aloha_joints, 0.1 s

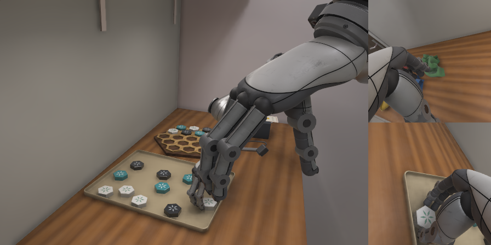R joints 9 77 -29 113 -127 43 -152, 489 -375 24, 0 0 -100, 98 22 0, 41, tips 14 22 134, 26 79 136, 7 79 136, -11 43 71. L joints 88 41 -64 119 61 -98 92, 613 5 351, 0 0 -100, -100 0 0, 104, tips 9 10 133, 25 -112 135, 6 -113 135, -11 -113 131. Torso joints 776. Base. Camera 793 254 514, -31 -88 -36, -95 32 4
[1.530, 0.710, -1.120, 2.074, 1.069, -1.718, 1.601, 1.00, 0.009, 0.010, 0.133, 0.025, -0.112, 0.135, 0.006, -0.113, 0.135, -0.011, -0.113, 0.131, 0.154, 1.348, -0.497, 1.972, -2.215, 0.747, -2.645, 0.39, 0.014, 0.022, 0.134, 0.026, 0.079, 0.136, 0.007, 0.079, 0.136, -0.011, 0.043, 0.071, 0.776, 0.000, 0.000, 0.000]

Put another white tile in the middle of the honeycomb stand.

[1.530, 0.710, -1.120, 2.074, 1.069, -1.718, 1.601, 1.00, 0.009, 0.010, 0.133, 0.025, -0.112, 0.135, 0.006, -0.113, 0.135, -0.011, -0.113, 0.131, 0.155, 1.345, -0.499, 1.969, -2.218, 0.747, -2.645, 0.22, 0.014, 0.026, 0.134, 0.026, 0.075, 0.136, 0.007, 0.075, 0.136, -0.011, 0.043, 0.071, 0.776, 0.000, 0.000, 0.000]
